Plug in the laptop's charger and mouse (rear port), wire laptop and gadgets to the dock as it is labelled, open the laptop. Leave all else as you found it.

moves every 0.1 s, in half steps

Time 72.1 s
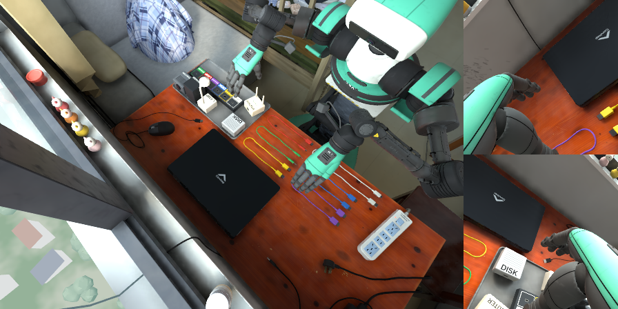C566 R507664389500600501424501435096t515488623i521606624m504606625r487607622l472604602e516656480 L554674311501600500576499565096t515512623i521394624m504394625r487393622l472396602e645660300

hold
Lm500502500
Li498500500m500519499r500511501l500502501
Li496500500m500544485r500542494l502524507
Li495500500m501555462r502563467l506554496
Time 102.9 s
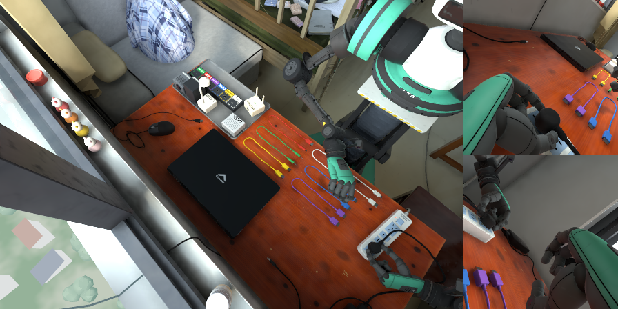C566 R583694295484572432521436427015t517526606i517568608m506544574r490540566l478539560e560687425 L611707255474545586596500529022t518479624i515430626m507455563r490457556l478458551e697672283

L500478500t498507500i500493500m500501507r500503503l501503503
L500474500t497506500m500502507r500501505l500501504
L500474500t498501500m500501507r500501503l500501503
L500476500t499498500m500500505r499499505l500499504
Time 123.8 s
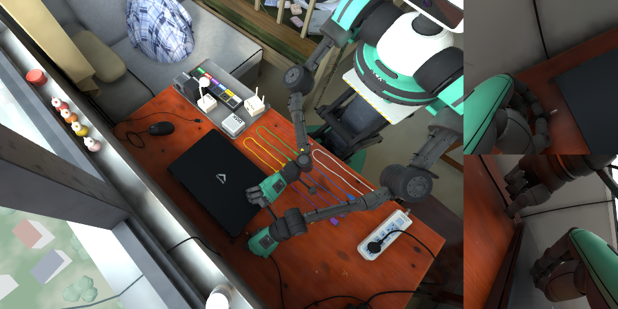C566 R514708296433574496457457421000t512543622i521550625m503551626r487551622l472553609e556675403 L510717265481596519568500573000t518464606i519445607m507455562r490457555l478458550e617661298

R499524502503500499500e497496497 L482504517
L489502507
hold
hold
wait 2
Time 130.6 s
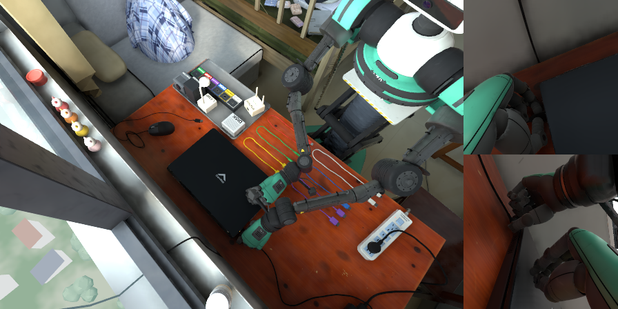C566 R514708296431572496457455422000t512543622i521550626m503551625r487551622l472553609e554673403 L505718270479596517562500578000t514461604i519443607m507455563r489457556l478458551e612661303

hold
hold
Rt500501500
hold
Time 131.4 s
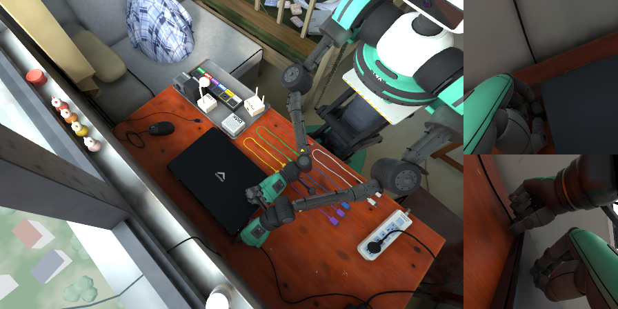C566 R513708296431573496457455422000t512543622i521550626m503551625r487551622l472553609e554673403 L504718271479596517562500578000t514461605i519444607m507455563r489457556l478458551e611661303

L501500504t500501500i500499500
hold
Lt500502499i500499499
Lt500503499i500499499
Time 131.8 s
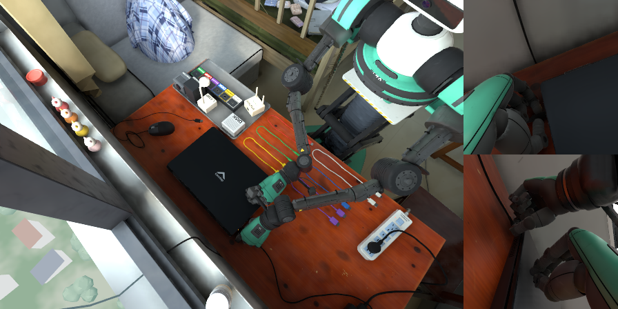C566 R513708296431573496457455422000t512543622i521550626m504551625r487551622l472553609e554673403 L504718272479596517562500578000t514463604i518441608m507455563r489457556l478458551e611661303

Lt501508502i499494500m500501503r500501502l500501502
Lt502507502i499494500m500501506r500500504l500501503
Lt503505501i499495500r500501504l501502505
Lt502501500i500499500m500500506r501503504l501501503
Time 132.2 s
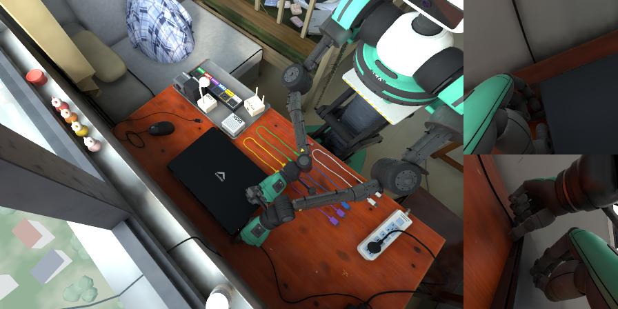C566 R513708296431573496457455422000t512543622i521550626m504551625r487551622l472553609e554673403 L504718272479596517562500578010t516470606i517435607m507456568r490458560l478459555e612661303

L501500498i500501500m499500505r501502504l501502505
L503498499m499501505r500501505l501501503
Ll501501503
Lt501500500m500500502
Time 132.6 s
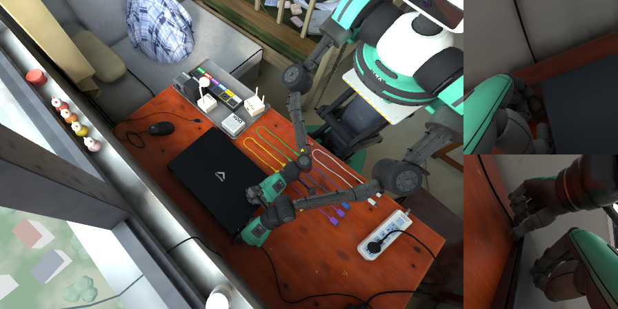C566 R514708296431573496457455422000t512543622i521550626m504551625r487551622l472553609e554673403 L504718272479596517562500578009t517470606i518435608m506457574r490460566l479461559e612661303

Ll500500501
hold
R501496498t500498500i500499500m499500500r500502500l500501500 L501492496
R501480498t500491501i500508501m499508501r500509500l499508501 L504474495
R497460501t500482501i501510500m499513501r500512500l500514501 L509456490
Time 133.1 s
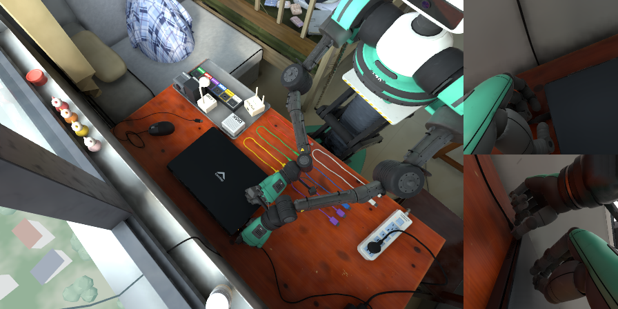C566 R513705296432573496457456421001t512538623i521552626m503555626r487556622l471558610e554673403 L505715271479596517562500578009t518470606i518435608m506456574r490460566l478461559e613661302

R495444509t501482501i500519501m500516500r500514500l500512500 L514442488
R491446514i500517500m501512499r500511500l501507499 L517444484
R490456513t501495500i500510499r500507500l501507499 L517456486
R488474511i500502499 L512476489
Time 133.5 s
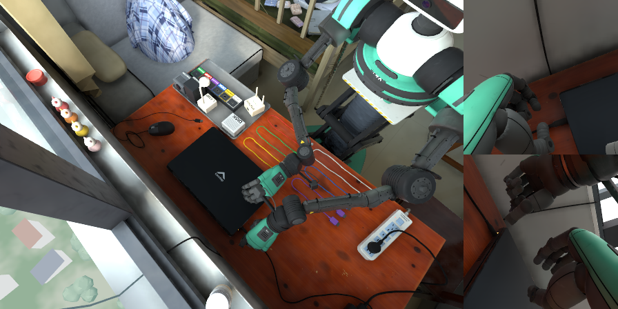C566 R511695299432573496457456421031t513523623i521569626m504569625r487569622l472570609e551671405 L508704268479596517562500578009t518470606i518435608m506456574r490460566l478461559e617659297

Rt501500501 L506490494
Rl500501500
hold
Rt501501500
hold
Rt501501500
L499500502
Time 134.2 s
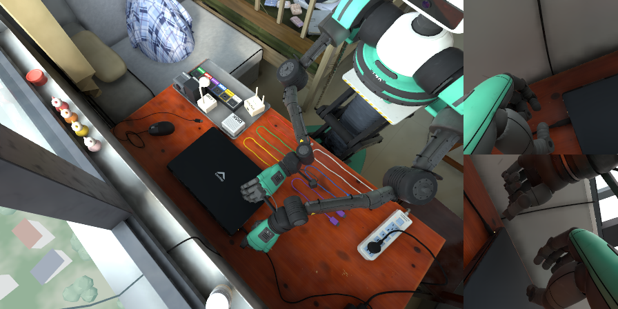C566 R511695299432573496457456421031t514524624i521569626m504570625r487569622l472572609e550671406 L509704267479596517562499578009t518470606i518435608m506456574r490460566l478461559e618658296

hold
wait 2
Rt500499500i499502500m500499500
Rt500491502i498511502m500492496r500495497l500499500
Rt500479502i497524501m501481479r501481485l503486495
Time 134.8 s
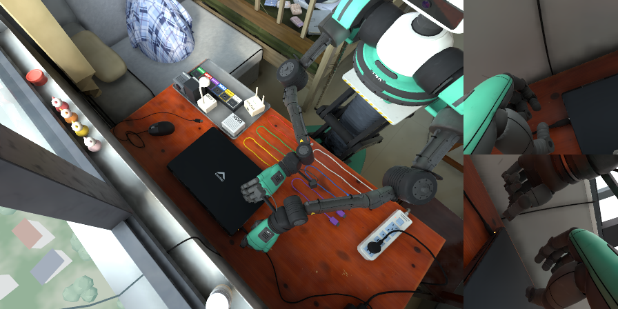C566 R511695299432573496457456421036t514519625i520576627m504564622r487566620l473571609e550671406 L508704268479596517562499578009t518470606i518435608m506456574r490460566l478461559e618658296

Rt500470499i495530498m502475460r502470464l506473482
Rt501473497i496525496m502484458r502478454l507469460
Rm501496475r501491463l502482459
Rm500499491l501495474
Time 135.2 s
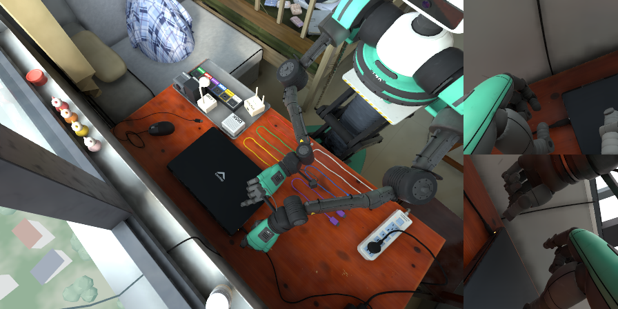C566 R511695299432573496457456421071t515489623i516606624m506544578r490539570l478538566e550671406 L508704268479596517562499578009t518470606i518435608m506456574r490460566l478461559e618658296

Rm500500496l500502489
Rr500500498
Lt500501502i500499503m500500501
Rr500501499l500500499 Lt500507509i499491511m500499509r500501505l501501501
